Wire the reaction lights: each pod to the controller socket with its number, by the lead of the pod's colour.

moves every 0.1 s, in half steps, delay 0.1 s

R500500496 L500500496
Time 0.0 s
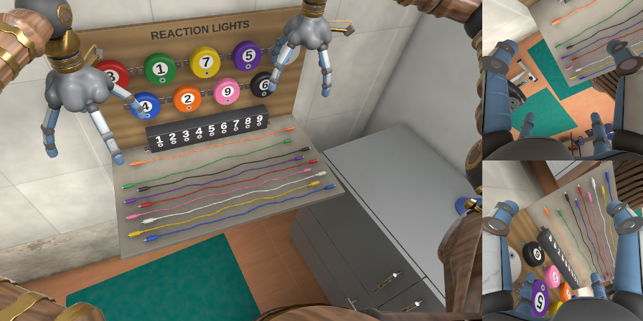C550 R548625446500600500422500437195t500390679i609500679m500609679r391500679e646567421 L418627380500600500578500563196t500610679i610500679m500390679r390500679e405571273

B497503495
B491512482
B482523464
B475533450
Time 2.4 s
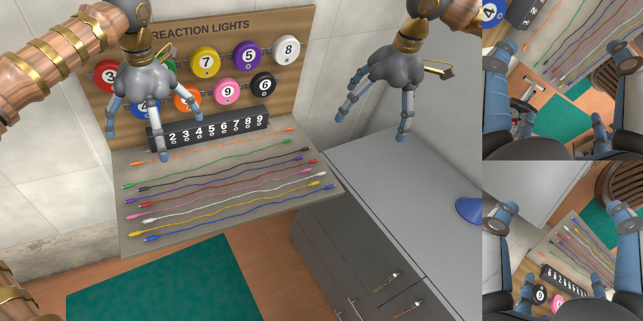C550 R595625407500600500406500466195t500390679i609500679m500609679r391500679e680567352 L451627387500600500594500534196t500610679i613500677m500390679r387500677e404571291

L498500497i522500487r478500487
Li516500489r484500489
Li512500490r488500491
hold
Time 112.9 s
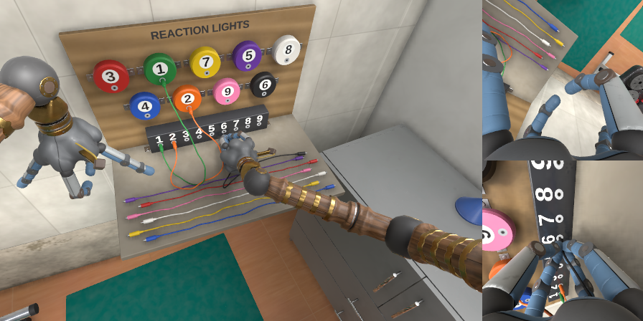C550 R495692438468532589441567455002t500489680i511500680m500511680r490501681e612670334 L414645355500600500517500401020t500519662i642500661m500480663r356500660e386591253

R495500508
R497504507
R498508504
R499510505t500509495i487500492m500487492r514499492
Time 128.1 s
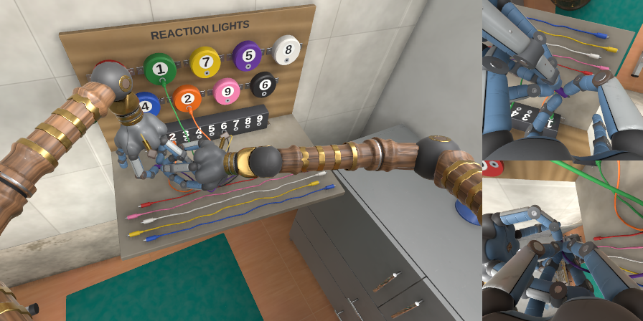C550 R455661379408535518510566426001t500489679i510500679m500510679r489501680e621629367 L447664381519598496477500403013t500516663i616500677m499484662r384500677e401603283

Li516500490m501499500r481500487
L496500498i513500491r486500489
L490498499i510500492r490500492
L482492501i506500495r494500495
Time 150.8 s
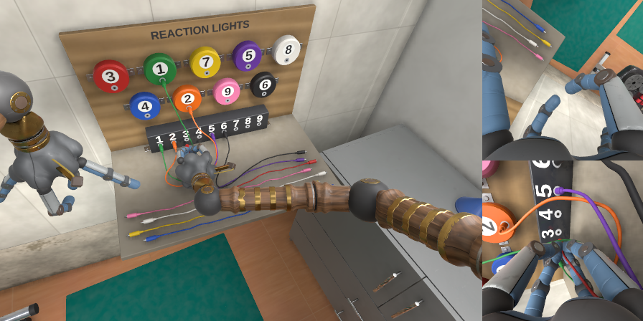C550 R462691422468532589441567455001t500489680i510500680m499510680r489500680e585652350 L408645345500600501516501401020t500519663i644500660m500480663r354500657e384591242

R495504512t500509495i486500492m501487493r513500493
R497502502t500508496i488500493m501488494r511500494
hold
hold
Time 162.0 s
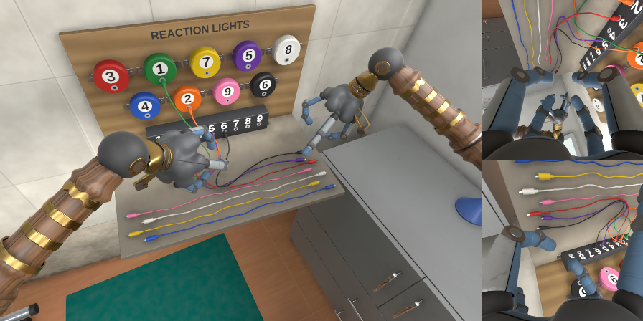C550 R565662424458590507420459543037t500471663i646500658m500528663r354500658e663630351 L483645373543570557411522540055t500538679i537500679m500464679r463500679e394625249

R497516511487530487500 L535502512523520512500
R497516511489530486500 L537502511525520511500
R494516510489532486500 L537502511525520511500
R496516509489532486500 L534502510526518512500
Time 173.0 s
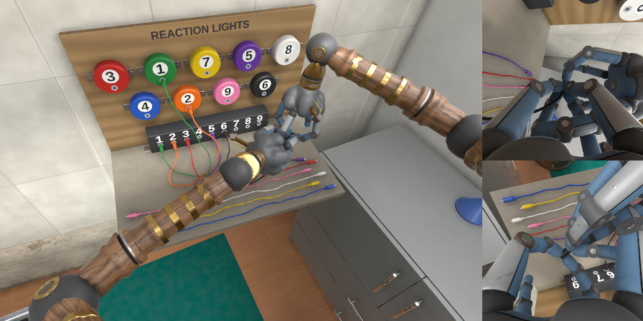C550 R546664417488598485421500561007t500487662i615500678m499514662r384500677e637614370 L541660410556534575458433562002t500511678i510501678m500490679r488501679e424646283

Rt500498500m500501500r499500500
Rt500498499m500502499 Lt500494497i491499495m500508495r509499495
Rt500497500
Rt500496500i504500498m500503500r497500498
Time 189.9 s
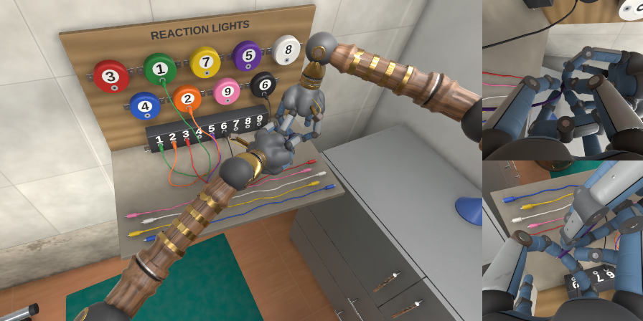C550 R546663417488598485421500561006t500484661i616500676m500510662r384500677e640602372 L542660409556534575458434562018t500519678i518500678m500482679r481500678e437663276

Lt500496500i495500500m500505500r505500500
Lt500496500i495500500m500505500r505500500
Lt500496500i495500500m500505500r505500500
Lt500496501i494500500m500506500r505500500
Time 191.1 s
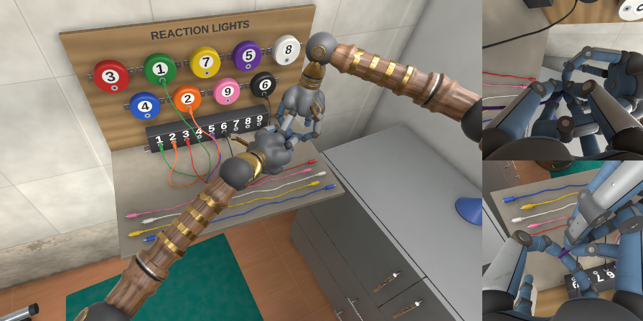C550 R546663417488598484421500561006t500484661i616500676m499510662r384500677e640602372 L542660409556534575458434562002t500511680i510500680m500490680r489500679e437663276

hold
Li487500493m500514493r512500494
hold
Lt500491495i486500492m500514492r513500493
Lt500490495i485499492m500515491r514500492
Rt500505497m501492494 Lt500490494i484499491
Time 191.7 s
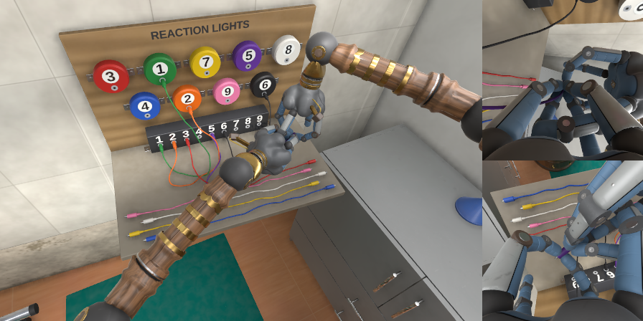C550 R546663417488598484421500561006t500484661i616500676m499510662r384500677e640602372 L542660409556534575458434562002t500511680i510501680m500490680r489500680e437663276

Rt500502499m501497498 Lm500516491
Rt500499500m500501500
Rt500499500m500501500
Rt500498499m500502499
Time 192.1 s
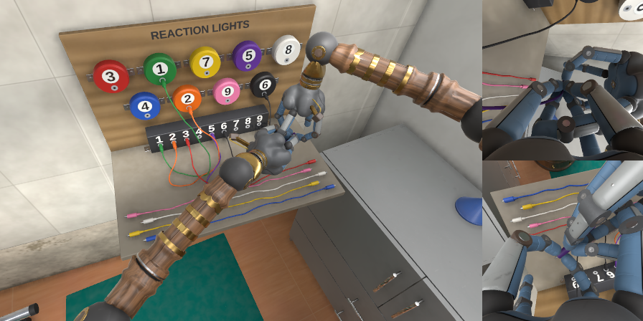C550 R546663417488598484420500561009t500483662i616500676m499511662r384500677e640602372 L542660409556534575458434562002t500511679i510501680m500490680r489500680e437663276

Rt500497499m500502499
Rt500496500m500503500
Rt500498500
R499500498t500500501i514500493m501506501r485500492
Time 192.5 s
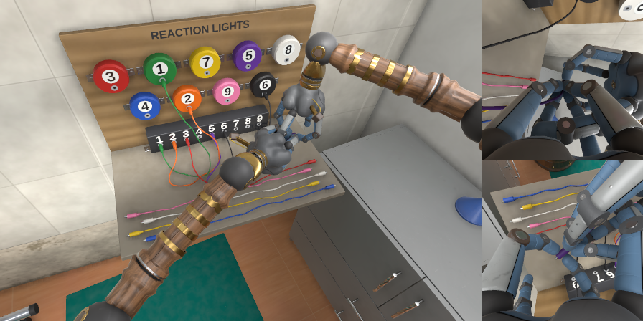C550 R546663417488598484420500561015t500479662i616500676m499514662r384500677e640602372 L542660409556534575458434562002t500511679i510501680m500490680r489500680e437663276

R504496502t500502501i521500489r480500489
R509490511i517500490r477500485
R520474525i515500489r484500489e518480499 L499500498
R529458536i510500492r489500491
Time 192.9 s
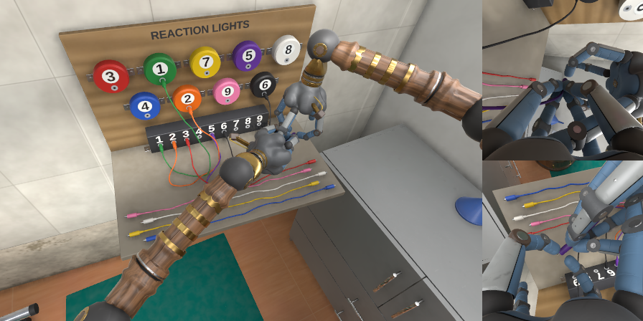C550 R548662419488598484420500561019t500480663i635500667m500519663r363500665e640601372 L542660409556534575458434562002t500511679i510501680m500490680r489500680e437663276

R535440540i509500493
R542432535502502499500r497500497
R555442518504508495500i502500498
R570462496505514492500e567480476
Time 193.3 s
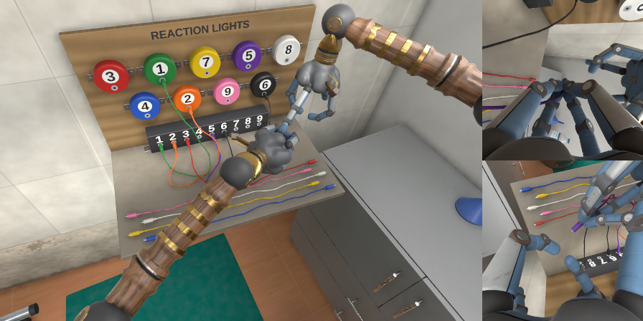C550 R557649427488598485421500562019t500481663i646500658m500519663r355500658e642593373 L542660410556534575458434562002t500511679i510501680m500490680r489500680e437663276

R584482478507522491500e587486467 L498500497500498500500
R595494464507526489500i503500497e601498454 L496498498501496502500
R597500459507526489500e599508448 L492490502499490503500
R594500458508524490500e596500445 L487480510495482503500
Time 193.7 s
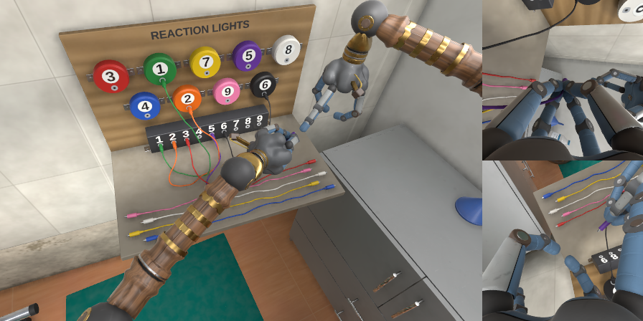C550 R577645423493600493433501574019t500481663i643500660m500519663r355500658e658589366 L542659410554535577457433561002t500511679i510501680m500490680r489500680e438663276

R592502459507524491500 L480474514495474503500
R587500462507524491500 L476466519498466504500
R564498471505518492500 L475460520499462503500
R540500481502510496500 L475462520501462502500
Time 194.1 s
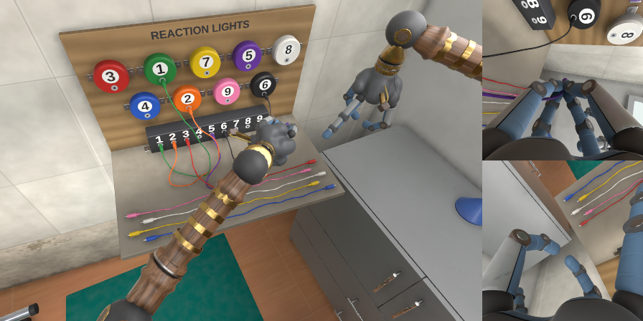C550 R597645415499600500448500585019t500481663i643500660m500519663r355500658e676589355 L537653414537538585447434553002t500511679i510501680m500490680r489500680e446667279

R515500491501504497500 L475464520504462502500
L473464521507462500500
L475464520512464500500
L477464520513464499500
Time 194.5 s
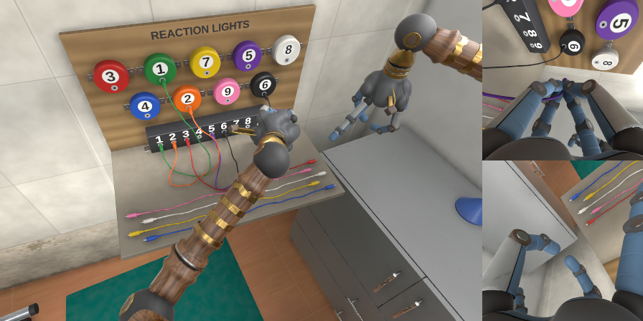C550 R600645413500600500450500587019t500481663i643500660m500519663r355500658e680589352 L531645419512536593435432535002t500511679i510501680m500490680r489500680e456668284

L477464520516464500500
L477464523518466499500
L476472533521468499500
L473480549524470502500
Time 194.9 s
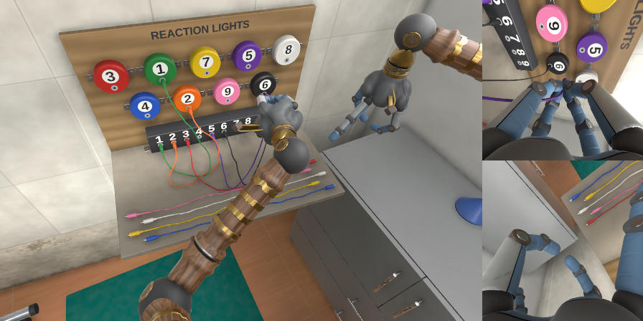C550 R600645413500600500450500587019t500481663i643500660m500519663r355500658e680589352 L526638424491527596429431513002t500511679i510501680m500490680r489500680e464668290

L470492567526474505500
L469498577527478507500
L472502575525482506500
L478502564519488505500
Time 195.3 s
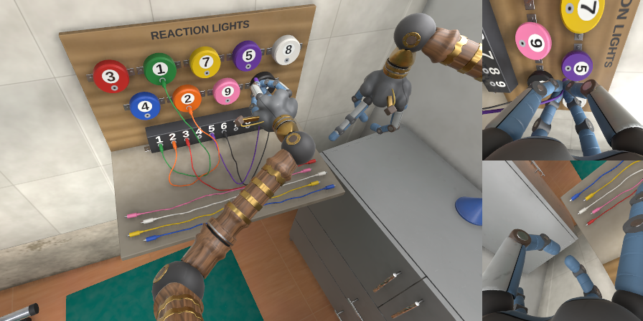C550 R600645413500600500450500587019t500481663i643500660m500519663r355500658e680589352 L519634439472509596431429486002t500511679i510501680m500490680r489500680e470664297

L483500545
L486500527503498501500
L491500512
hold
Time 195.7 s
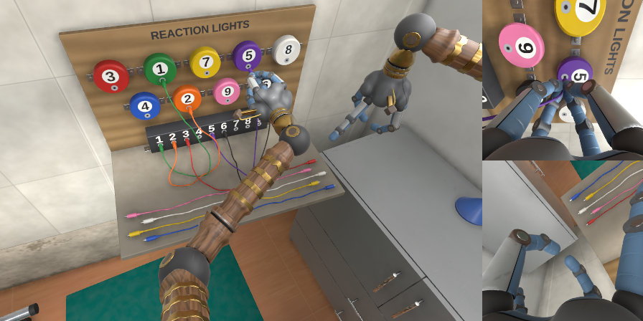C550 R600645414500600500450500587019t500481663i643500660m500519663r355500658e680589352 L516634450466500594434429476002t500511679i510501680m500490680r489500680e473659303

hold
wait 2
L498500501
L497502502
L498502504501502502500
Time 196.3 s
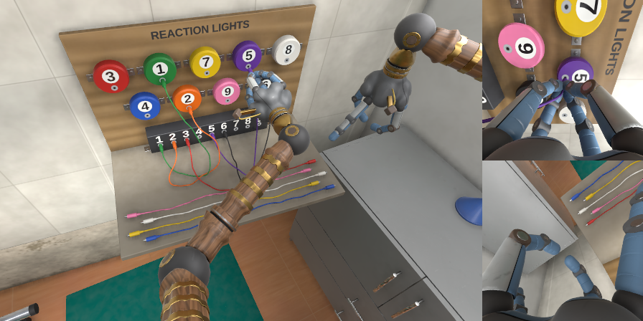C550 R600645413500600500450500587019t500481663i643500660m500519663r355500658e680589352 L515634451466500594433429476002t500511679i510501680m500490680r489500680e473658304

L497502507
L495500508
L494500506
L495496503
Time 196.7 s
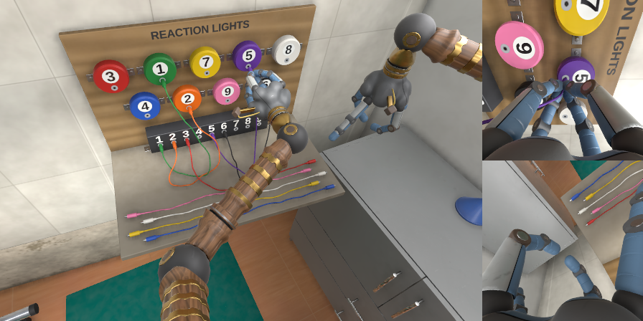C550 R600645413500600500450500587019t500481663i643500660m500519663r355500658e680589352 L515635452467500594434429476002t500511679i510501680m500490680r489500680e473658305

L494492501
L494490501
L493490504
L491494508
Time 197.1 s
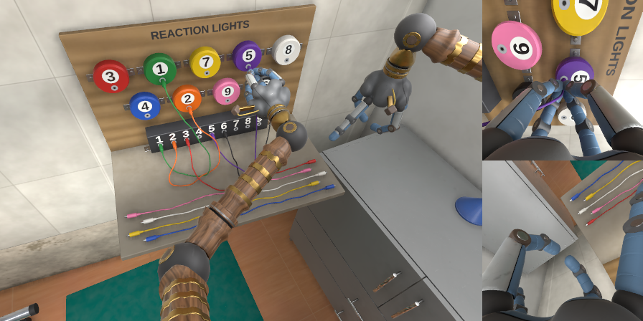C550 R600645413500600500450500587019t500481663i643500660m500519663r355500658e680589352 L514633453467500594434429476002t500511679i510501680m500490680r489500680e473657305

L488498512
L488500514
L488500514
hold
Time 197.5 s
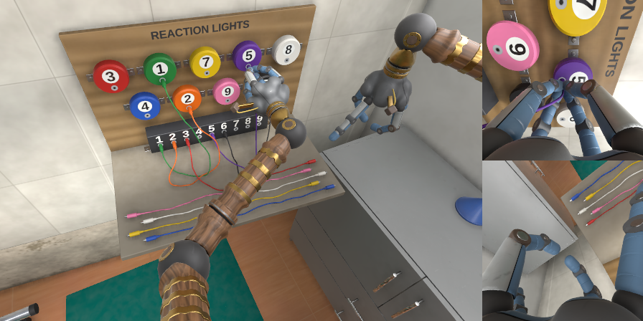C550 R600645413500600500450500587019t500481663i643500660m500519663r355500658e680589352 L514633455467500594434429477002t500511679i510501680m500491680r489500680e473656306

hold
hold
R489514504500502500500 L491500508t500492495i487499492m500513492r512500492
R479530508500504500500 L493500504t500500498i498499496m500502496r502500496
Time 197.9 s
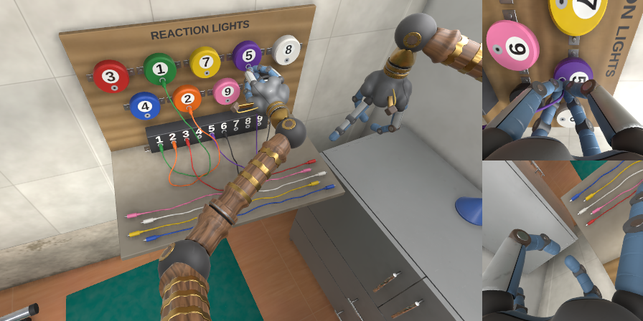C550 R600645413500600500450500587019t500481663i643500660m500519663r355500658e680589352 L514633455467500594434429477001t500511679i510501680m500491680r489500680e473656306

R463552513500506500500e486528508 L496500500t500509499i509499498m500490498r491500498
R449570516500508500500e476536514 L498500497t500512500i513499500m500486499r488500500
R441580519500508500500e466546518 L500500493t500511501i514500501m500485501r487500501
R441582519503508501500 Lt500502500i505500501m500495501r496500501
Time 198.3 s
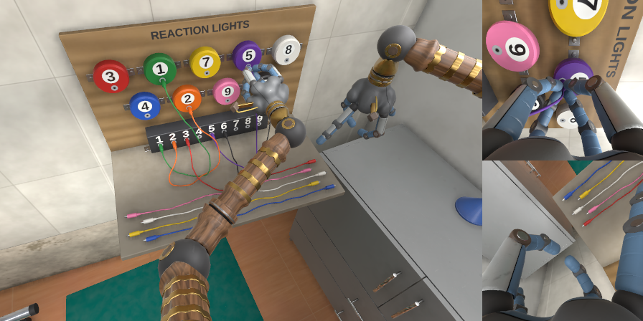C550 R593656417500600500454500589019t500481663i643500660m500519663r355500658e674594356 L514633456467500594434429476016t500519678i516500678m500484678r483500677e473656307

R440584517503508501500 L503500486t500503500i505500501m500495501r495500501
R441584519501510502500 L507500477t500508500i509500500m500492500r492500500
R446582518501508502500e462544511 L511500463499502498500t500514500i514500500m500486500r486500500
R455580515503506501500 L513500451499504498500i512500500
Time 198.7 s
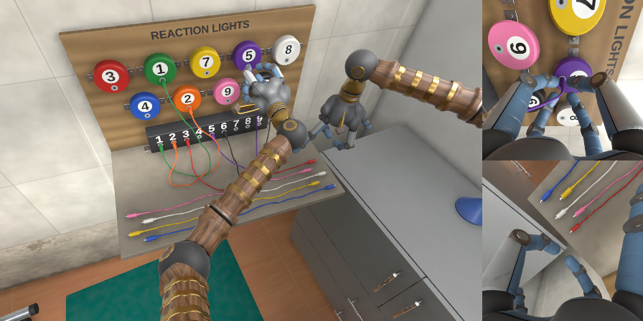C550 R580674422500600499460501592019t500481663i643500660m500519663r355500658e662604362 L515633453467500594434429476032t500526679i525500679m500474679r474500679e473657305

R472570507503504501500 L518500433500510500500e494522474
R487560501 L525504417500516500500t500502500e487534459
R496540498 L526502410500520500500e486540450
R498522497 L526504410500522500500e485540444
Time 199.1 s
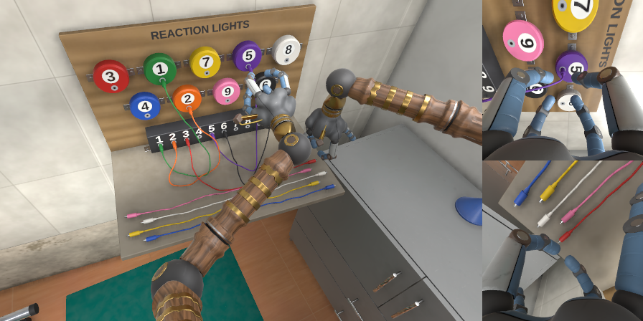C550 R574690424500600499463500593019t500481663i643500660m500519663r355500658e655611363 L519633440474501597432429482054t500537679i537500679m500463679r463500679e469664296

R499508498 L514510417497526499500
L505516427497532499500
L496518435497536499500e483538424
L494520439498536501500e500540418
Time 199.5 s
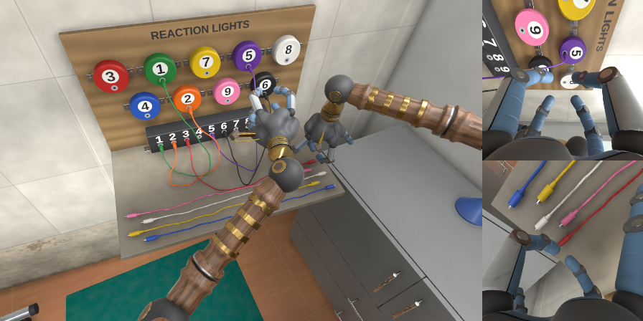C550 R574693424499600500463500593019t500481663i643500660m500519663r355500658e655613363 L524634424490502599430429495055t500537679i537500679m500463679r463500679e463674279

L495520440500536500500e505536423
L494518443500534500500e496524435
L492514447495532503500e460498468
L492512451488528507500e420470499
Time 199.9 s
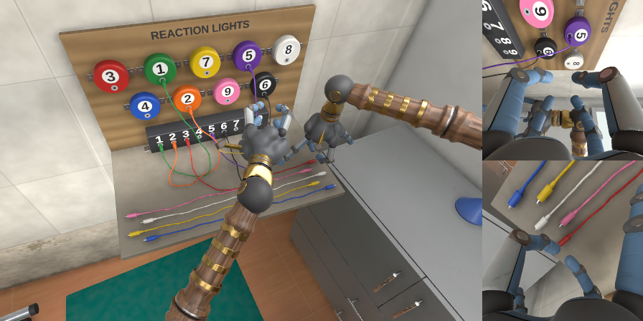C550 R573693424499600500463500593019t500481663i643500660m500519663r355500658e655613363 L524637411516503599431429514055t500537679i537500679m500463679r463500679e462683258

L493514453480528510500e394448521
L493516453476528510500e386432535
L493516453477528512500
L496514454478530511500
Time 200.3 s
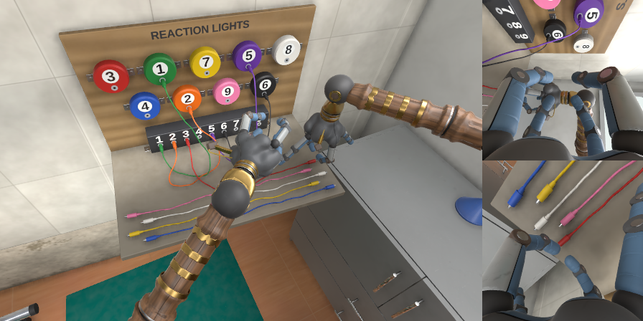C550 R573693424499600500463500593019t500481663i643500660m500519663r355500658e655613363 L524641399537516591440429537055t500537679i537500679m500463679r463500679e441675256

L495512456479530508500
L494512462482528506500
L494510474487520505500
L494506485492512502500
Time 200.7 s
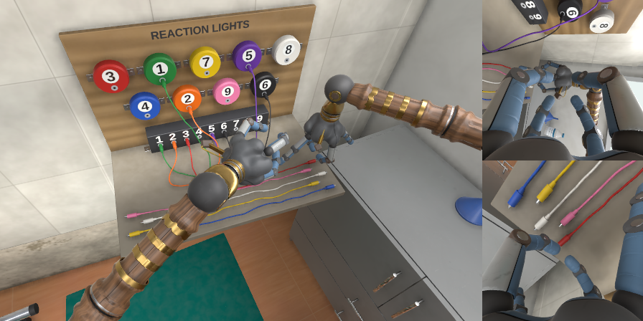C550 R573693424499600500463500593019t500481663i643500660m500519663r355500658e655613363 L524644390553531579454432557055t500537679i537500679m500463679r463500679e419657259

hold
L497502495
hold
hold
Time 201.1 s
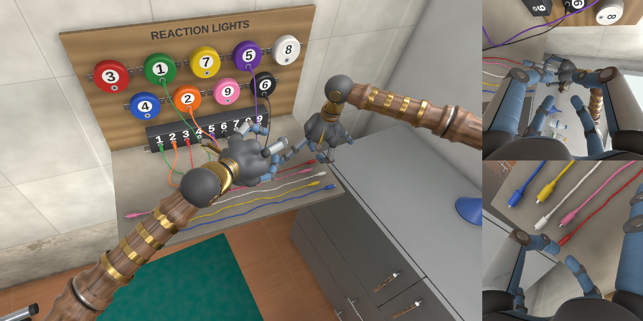C550 R573693424499600500463500593019t500481663i643500660m500519663r355500658e655613363 L524644388557534575458434562055t500537679i537500679m500463679r463500679e414652260

R498508497
R501518497499500498500
R501532497
R501540497
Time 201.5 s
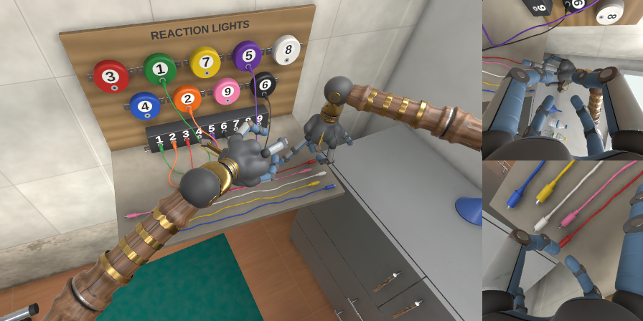C550 R574695424500600500463500593019t500481663i643500660m500519663r355500658e655614363 L524644388557534575458434562055t500537679i537500679m500463679r463500679e414651260

R500540496
R498532497
R499518498
R499508498
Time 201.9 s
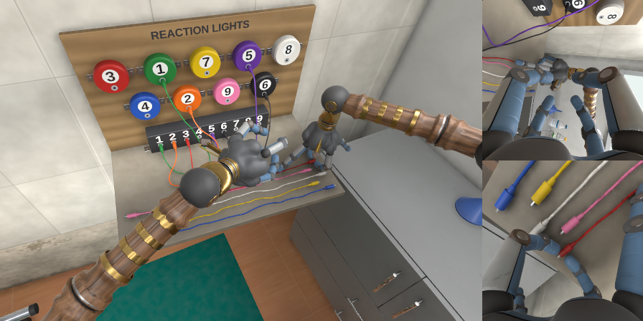C550 R574703424500600499463501593019t500481663i643500660m500519663r355500658e654619362 L524644388557534575458434562055t500537679i537500679m500463679r463500679e414651260

R498504497i504500496e510496497
Ri504500496m500501501e508498498
Rt500499501i505500495
Ri506500494
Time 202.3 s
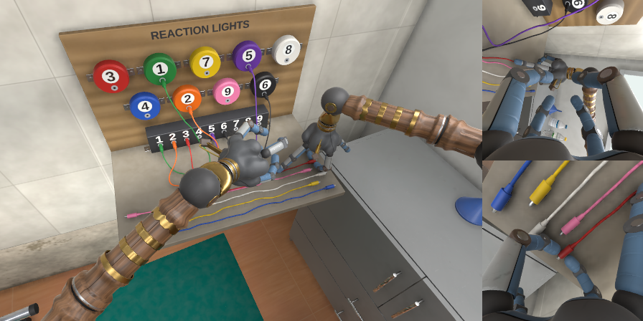C550 R574704424500600500463500593018t500481662i644500660m500519662r355500658e654618362 L524644388557534575458434562055t500537679i537500679m500463679r463500679e414651260

Rt500502501i503500496m500498501
Rt500504501i502500498m500496501
Rt500505500i501500499
Rt500505500m500495500
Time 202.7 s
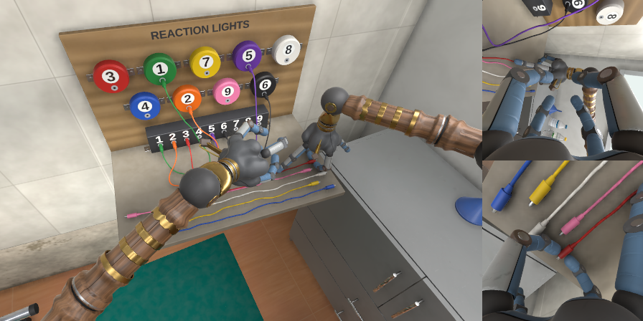C550 R574704424500600500463500593015t500483663i644500659m500518663r355500658e654618362 L524644388557534575458434562055t500537679i537500679m500463679r463500679e414651260

Rt500505500m500495500
Rt500501499m500498499
Rt500504497i500501500m500493496r504500503
Rt500507495i496500503m500488492r507500506
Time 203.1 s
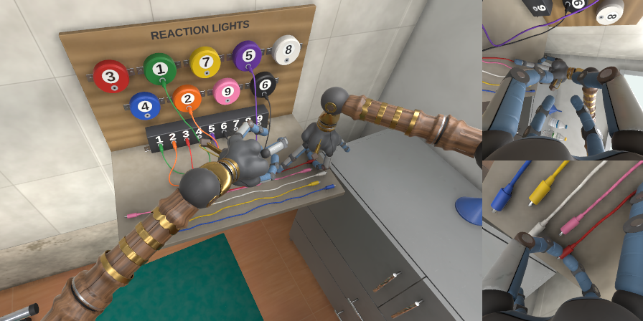C550 R574703424500600500463500593008t500487663i643500660m500515663r355500658e654618362 L524644388557534575458434562055t500537679i537500679m500463679r463500679e414651260

Rt500509494i492500506m500487491r508500506
R501500497i490500508r508500506
R501494497i490500508r508500506
R502478499i490500508r508500505
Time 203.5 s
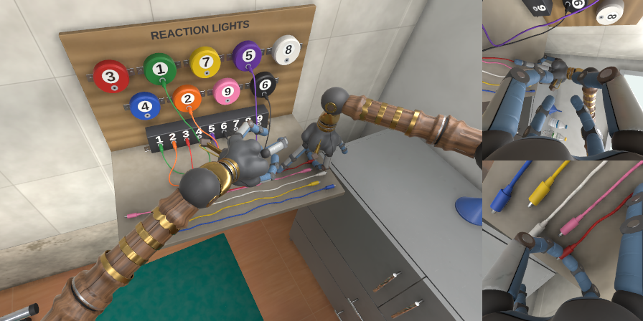C550 R573704424499600499463500593006t500488662i640500662m499514662r363500664e654618362 L524644388557534575458434562055t500537679i537500679m500463679r463500679e414652260

R501462497r508500505
R495444496501498497500i496500503r508500505
R488434495499494498500r508500505e509466507
R472432491497486502500r508500504e501468509
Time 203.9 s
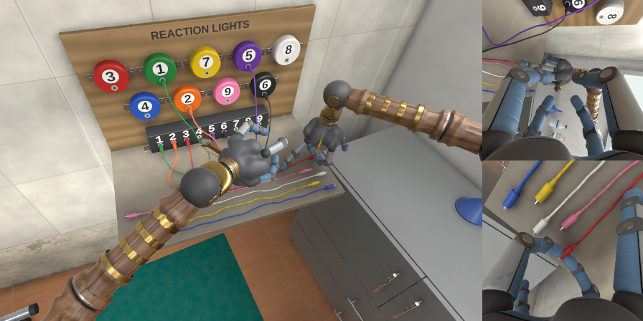C550 R574696424500600500463500593006t500488662i631500670m500514662r372500671e655615363 L524644388557534575458434562055t500537679i537500679m500463679r463500679e414652260

R458436488494478506500r508500504e491474512
R446440483492470507500r507500504e483478515
R440442482491466508500e477480516
R438444481492466510500e476482514
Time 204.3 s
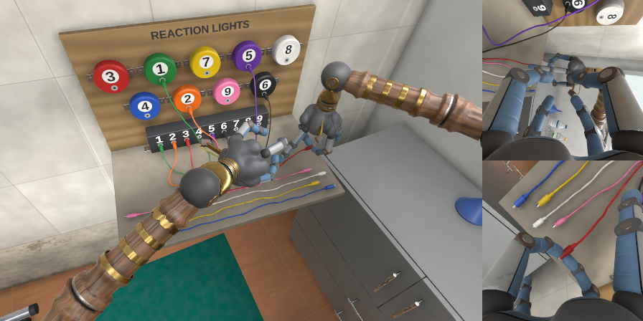C550 R567683423497600497451502587006t500488662i629500671m500514662r381500675e651608366 L524644388557534575458434562055t500537679i537500679m500463679r463500679e414651259

R439444483493468511500e475486513
R440448482493468511500e477486512
R446452483493470511500
R461466489495480508500
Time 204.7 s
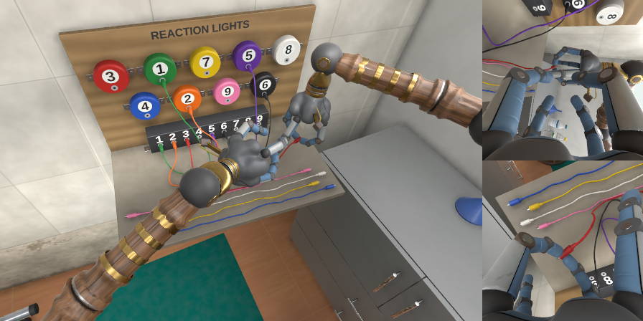C550 R552669418491599488428502569006t500488662i629500671m500514662r384500677e643603370 L524644388557534575458434562055t500537679i537500679m500463679r463500679e414651259

R477480493498488504500
R490492494
hold
hold
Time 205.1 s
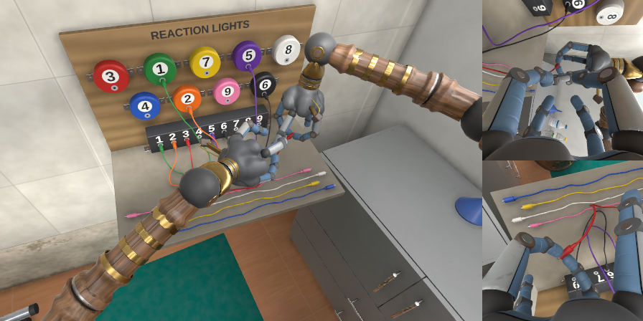C550 R546664417489598485421501561006t500488662i629500671m500514662r384500677e639601372 L524644388557534575458434562055t500537679i537500679m500463679r463500679e414651260

hold
hold
hold
hold
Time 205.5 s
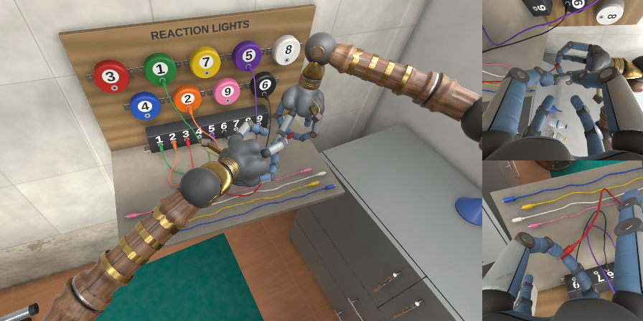C550 R546664417489598485421501561006t500488662i629500671m500514662r384500677e639601372 L524644388557534575458434562055t500537679i537500679m500463679r463500679e414651260

L508506509500502500500
L520512525t500498500i497500500m500503500r503500500
L535522547t500492500i492500500m500508500r508500500e545510571
L546530561t500489500i488500500m500512500r512500500e558512582
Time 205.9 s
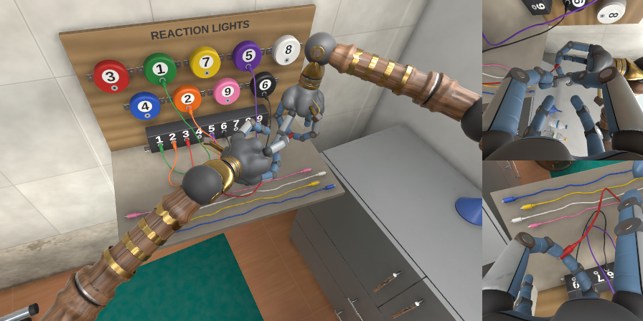C550 R546664417489598485421501561006t500488662i629500671m500514662r384500677e639601372 L525645389557534574459434562055t500537679i537500679m500463679r463500679e415651263

L548532565501500502500i491500500m500508500r508500500e560510581
L544532558t500497499i494500498m500506498r506500498e557508573
L532534542500500500500t500501500i498500500m500502500r502500500e549510555
L520536525t500499500i498500499m500502499r502500499
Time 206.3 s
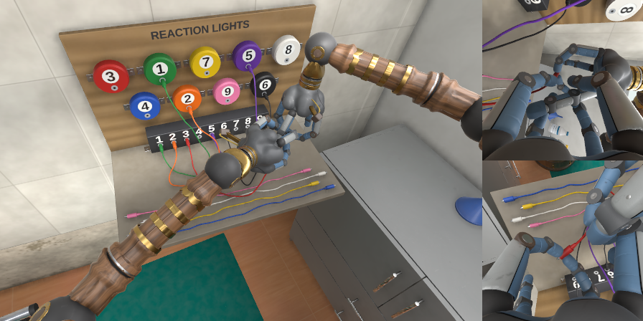C550 R546664417489598485421501561006t500488662i629500671m500514662r384500677e639601372 L537652405558535574460434563033t500526678i526500679m500474679r474500679e424652276

L511534514502500499500t500495499i494500498m500506498r506500498
L508528509t500492497i490500495m500510495r510500495
L503520505t500498501i499500501m500501501r501500501
L501512502t500501501i501500501m500499501r499500501
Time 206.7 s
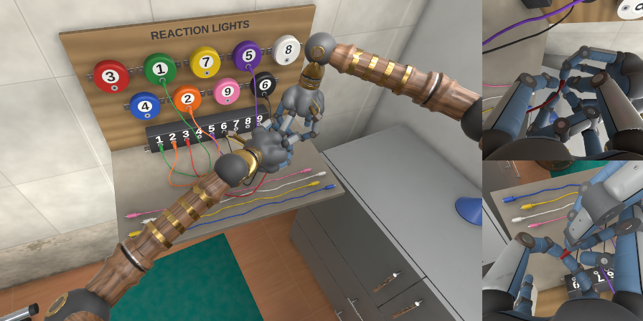C550 R546664417489598485421501561006t500488662i629500671m500514662r384500677e639601372 L540659409558534574460434563023t500522677i520500676m500479676r480500676e428654279

Lt500502502i504500503m500496503r496500503
hold
Lt500498500i500500501m500500501r500500501
Lt500495500i496500501m500504501r504500501
Lt500495500
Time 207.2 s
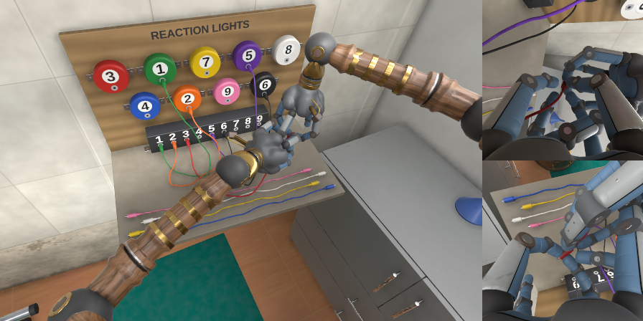C550 R546664417489598485421501561006t500488662i629500671m500514662r384500677e639601372 L541661410558534574460434563026t500523679i522500679m500477679r478500679e429654279

Lt500495500i495500500m500505500r505500500
Lt500495500i494500499m500506499r506500499
Lt500495500i494500499m500506499r506500499
Lt500495500i494500500m500506500r505500500
